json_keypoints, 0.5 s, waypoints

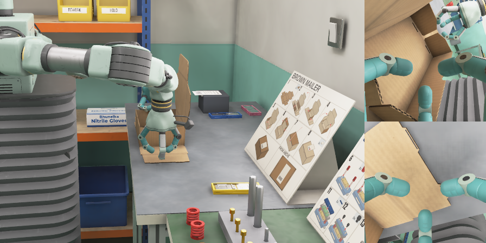R 469 -151 773, 1 12 -99, -90 -42 -6, 40, tips 0 -28 132, 24 14 133, -25 14 133. L 514 181 843, 2 -95 -32, 0 -32 95, 33, tips 0 25 132, 21 -12 133, -21 -12 133. Base. Camera 214 -1596 1288, 21 94 -27, 98 -21 2
{"right": {"points": [467.2, -165.8, 892.1, 495.8, -138.2, 774.9, 441.2, -163.8, 771.1], "thumb": [0.0, -28.1, 132.4], "index": [24.0, 14.2, 132.8], "middle": [-24.9, 14.3, 133.0]}, "left": {"points": [512.4, 294.6, 881.3, 514.4, 172.4, 868.6, 514.4, 189.3, 818.0], "thumb": [0.0, 24.9, 132.2], "index": [21.5, -12.2, 133.1], "middle": [-21.1, -12.4, 132.7]}, "base": [0.0, 0.0, 0.000]}

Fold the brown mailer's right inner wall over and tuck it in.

{"right": {"points": [471.5, -164.4, 876.9, 499.9, -136.5, 759.7, 445.2, -162.7, 756.0], "thumb": [0.0, -28.0, 132.4], "index": [24.2, 14.4, 132.9], "middle": [-24.8, 14.3, 133.0]}, "left": {"points": [512.9, 294.4, 868.5, 514.5, 171.2, 859.5, 513.9, 189.5, 803.2], "thumb": [0.0, 24.8, 132.2], "index": [24.7, -20.7, 135.2], "middle": [-21.2, -15.6, 133.0]}, "base": [-0.1, -0.1, 0.000]}
